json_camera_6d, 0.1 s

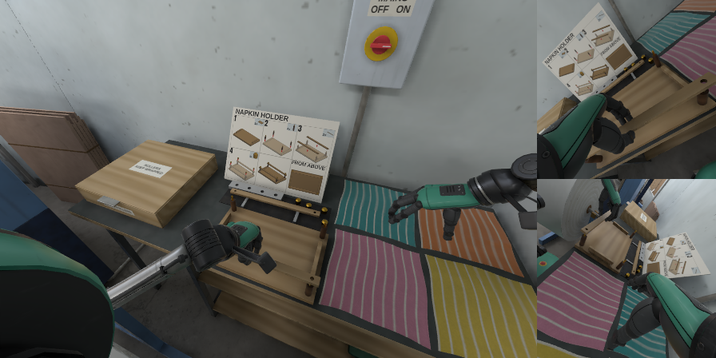R 366 117 522, 2 76 65, -89 -29 36, 96, tips 15 -12 123, 21 106 124, 4 106 125, -13 107 122, -28 104 102. L -45 192 540, 4 76 65, -36 61 -70, 16, tips 15 -34 123, 23 -64 126, 6 -65 125, -10 -43 56, -22 -42 51. Base. Head 22 38. Camera 602, -2 -76 -65
{"right": {"position": [0.366, 0.117, 0.522], "rotation": [-0.459, 0.586, -0.668, -0.889, -0.289, 0.357], "gripper": 0.096, "thumb": [0.015, -0.012, 0.123], "index": [0.021, 0.106, 0.124], "middle": [0.004, 0.106, 0.125], "ring": [-0.013, 0.107, 0.122], "little": [-0.028, 0.104, 0.102]}, "left": {"position": [-0.045, 0.192, 0.540], "rotation": [0.932, 0.205, -0.298, -0.360, 0.615, -0.702], "gripper": 0.016, "thumb": [0.015, -0.034, 0.123], "index": [0.023, -0.064, 0.126], "middle": [0.006, -0.065, 0.125], "ring": [-0.010, -0.043, 0.056], "little": [-0.022, -0.042, 0.051]}, "base": [0.000, 0.000, 0.000], "head": [0.384, 0.663]}

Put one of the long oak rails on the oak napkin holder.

{"right": {"position": [0.366, 0.116, 0.522], "rotation": [-0.459, 0.586, -0.668, -0.889, -0.288, 0.357], "gripper": 0.096, "thumb": [0.015, -0.012, 0.123], "index": [0.021, 0.106, 0.124], "middle": [0.004, 0.106, 0.125], "ring": [-0.013, 0.107, 0.122], "little": [-0.028, 0.104, 0.102]}, "left": {"position": [-0.045, 0.194, 0.540], "rotation": [0.933, 0.202, -0.297, -0.355, 0.640, -0.681], "gripper": 0.001, "thumb": [0.017, -0.052, 0.116], "index": [0.022, -0.052, 0.122], "middle": [0.006, -0.057, 0.121], "ring": [-0.011, -0.042, 0.056], "little": [-0.022, -0.042, 0.051]}, "base": [0.000, 0.000, 0.000], "head": [0.387, 0.660]}
